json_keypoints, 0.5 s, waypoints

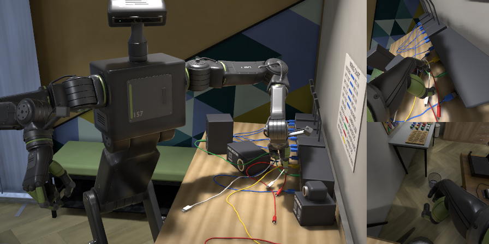R 424 -391 289, 28 46 -84, 60 -77 -22, 8, tips 18 31 106, 18 64 108, 6 44 74, -10 40 66, -21 39 60. L 265 473 86, 9 15 -98, 76 -65 -3, 44, tips 15 -19 125, 24 -79 126, 6 -77 126, -10 -41 66, -21 -39 60. Base. Camera 1278 -610 794, -80 50 -35, 53 85 0
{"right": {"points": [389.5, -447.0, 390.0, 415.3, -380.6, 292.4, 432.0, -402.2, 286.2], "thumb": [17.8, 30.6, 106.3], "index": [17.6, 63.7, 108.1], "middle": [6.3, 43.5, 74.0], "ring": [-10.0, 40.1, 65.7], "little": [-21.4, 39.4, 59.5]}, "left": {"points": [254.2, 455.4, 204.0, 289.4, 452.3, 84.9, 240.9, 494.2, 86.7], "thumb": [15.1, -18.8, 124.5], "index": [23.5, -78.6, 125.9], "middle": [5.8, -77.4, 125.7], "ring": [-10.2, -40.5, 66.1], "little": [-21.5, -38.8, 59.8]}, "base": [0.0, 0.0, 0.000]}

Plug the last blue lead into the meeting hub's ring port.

{"right": {"points": [390.0, -447.7, 389.3, 415.9, -381.3, 291.8, 432.5, -402.6, 285.6], "thumb": [17.7, 30.8, 106.3], "index": [17.5, 63.4, 108.1], "middle": [6.2, 43.7, 74.3], "ring": [-10.2, 39.8, 65.9], "little": [-20.7, 39.5, 58.8]}, "left": {"points": [305.1, 420.6, 183.4, 321.3, 423.0, 63.5, 296.8, 442.2, 64.7], "thumb": [16.3, -42.7, 118.6], "index": [22.3, -59.0, 122.0], "middle": [5.8, -60.0, 121.6], "ring": [-10.2, -40.5, 63.6], "little": [-21.5, -38.9, 57.4]}, "base": [0.0, 0.1, 0.000]}
